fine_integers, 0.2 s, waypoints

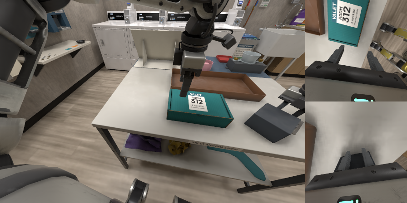R 567 -423 40, 0 0 -100, -65 -76 0, 34. L 424 19 196, 7 1 -100, -99 -14 -7, 70. Base. Camera 118 26 396, 69 23 -69, 32 -95 0
56708,-42344,4046,-29500,10794,78,3446,42403,1944,19650,-23323,20211,-705,7021,0,0,0

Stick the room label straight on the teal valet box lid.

56727,-42316,3608,-29488,10778,56,3446,42399,1955,19637,-23320,20221,-706,7021,12,-2,1
